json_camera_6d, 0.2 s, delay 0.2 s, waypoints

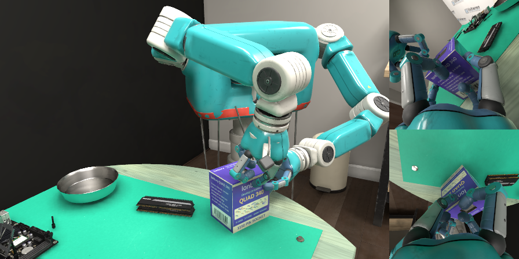R 117 99 578, -8 85 52, -52 -48 70, 5, tips 0 0 123, 19 0 91, 0 19 91, -19 0 91. L 124 103 659, -85 21 -48, -52 -25 81, 72, tips 0 35 126, 20 0 91, 0 -51 125, -20 0 91. Camera 390, -5 -95 -31
{"right": {"position": [0.117, 0.099, 0.578], "rotation": [-0.848, 0.214, -0.485, -0.523, -0.479, 0.705], "gripper": 0.005, "thumb": [0.000, 0.000, 0.123], "index": [0.019, 0.000, 0.091], "middle": [0.000, 0.019, 0.091], "ring": [-0.019, 0.000, 0.091]}, "left": {"position": [0.124, 0.103, 0.659], "rotation": [-0.053, -0.945, -0.322, -0.525, -0.247, 0.815], "gripper": 0.072, "thumb": [0.000, 0.035, 0.126], "index": [0.020, 0.000, 0.091], "middle": [0.000, -0.051, 0.125], "ring": [-0.020, 0.000, 0.091]}}

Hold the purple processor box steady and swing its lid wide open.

{"right": {"position": [0.112, 0.098, 0.585], "rotation": [-0.844, 0.216, -0.492, -0.530, -0.478, 0.700], "gripper": 0.005, "thumb": [0.000, 0.001, 0.123], "index": [0.019, 0.000, 0.091], "middle": [0.000, 0.019, 0.091], "ring": [-0.020, 0.000, 0.092]}, "left": {"position": [0.125, 0.103, 0.659], "rotation": [-0.053, -0.945, -0.322, -0.526, -0.247, 0.813], "gripper": 0.057, "thumb": [0.000, 0.021, 0.124], "index": [0.020, 0.000, 0.091], "middle": [0.000, -0.033, 0.124], "ring": [-0.020, 0.000, 0.091]}}
